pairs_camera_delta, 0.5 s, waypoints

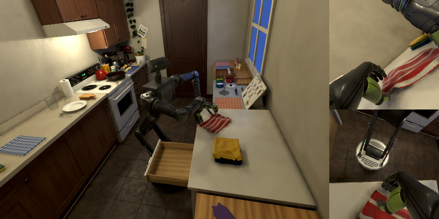R 332 121 1627, 42 91 7, -52 17 84, 36, tips 15 21 125, 21 73 126, 4 73 125, -13 74 122, -28 76 109. L 485 34 1734, 51 85 -12, -40 36 84, 40, tips 15 -19 125, 21 -75 126, 5 -74 126, -13 -75 122, -28 -77 109. Base. Camera 1795, -11 -86 -49

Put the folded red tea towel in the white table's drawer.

R: position x=+4 y=+9 z=+2 rotation rx=+0.3 ry=-1.3 rz=-0.3 grip=-1 thumb thumb_x=+0 thumb_y=+1 thumb_z=+0 index index_x=+0 index_y=-1 index_z=+0 middle middle_x=+0 middle_y=+0 middle_z=+0 ring ring_x=+0 ring_y=-1 ring_z=+0 little little_x=+0 little_y=+0 little_z=+0 | L: position x=+5 y=+8 z=-3 rotation rx=-0.9 ry=-0.9 rz=-1.0 grip=-1 thumb thumb_x=+0 thumb_y=+0 thumb_z=+0 index index_x=+0 index_y=+0 index_z=+0 middle middle_x=+0 middle_y=+0 middle_z=+0 ring ring_x=+0 ring_y=+0 ring_z=+0 little little_x=+0 little_y=-1 little_z=+0
